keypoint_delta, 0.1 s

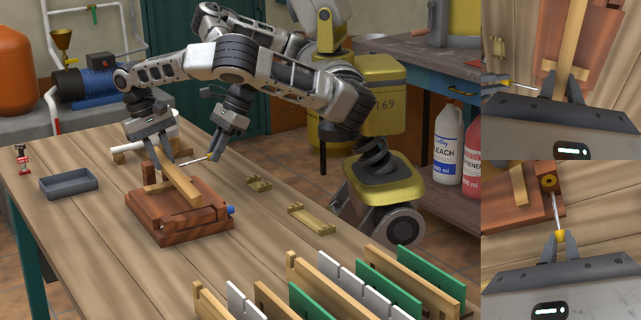R -106 650 1651, -47 85 -22, -42 0 91, 17. L -213 613 1534, 27 96 -8, -88 21 -42, 23. Base. Camera 1572, -2 37 93, 100 6 0

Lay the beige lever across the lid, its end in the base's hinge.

R500500500493500515507500485 L499507499519495509479505490 B500500500
